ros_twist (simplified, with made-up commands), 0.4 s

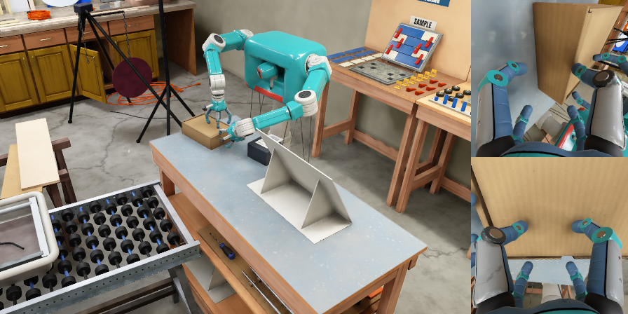R 497 37 77, -2 -1 -100, -68 -74 2, 81, tips 0 -47 123, 48 0 123, 0 47 123, -47 0 123. L 525 154 57, -21 -77 -61, 74 -53 41, 83, tips 0 48 123, 49 0 123, 0 -48 123, -49 0 123. Base. Camera 1669 1507 1067, -55 -63 -54, -75 66 0

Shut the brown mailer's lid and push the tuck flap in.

right_twist: {linear: {x: -0.063, y: 0.022, z: 0.001}, angular: {x: 0.00, y: 0.00, z: 0.00}}
right_gripper: {position: 0.082}
right_thumb: {thumb_x: 0.000, thumb_y: 0.001, thumb_z: 0.002}
right_index: {index_x: 0.000, index_y: 0.000, index_z: 0.004}
right_middle: {middle_x: 0.000, middle_y: 0.000, middle_z: 0.000}
right_ring: {ring_x: 0.000, ring_y: 0.000, ring_z: 0.000}
left_twist: {linear: {x: -0.063, y: 0.022, z: 0.001}, angular: {x: 0.00, y: 0.01, z: 0.01}}
left_gripper: {position: 0.068}
left_thumb: {thumb_x: 0.000, thumb_y: 0.000, thumb_z: 0.000}
left_index: {index_x: 0.000, index_y: 0.000, index_z: 0.000}
left_middle: {middle_x: 0.000, middle_y: 0.000, middle_z: 0.000}
left_ring: {ring_x: 0.000, ring_y: 0.000, ring_z: 0.000}
cmd_vel: {linear: {x: 0.000, y: 0.000}, angular: {z: 0.000}}
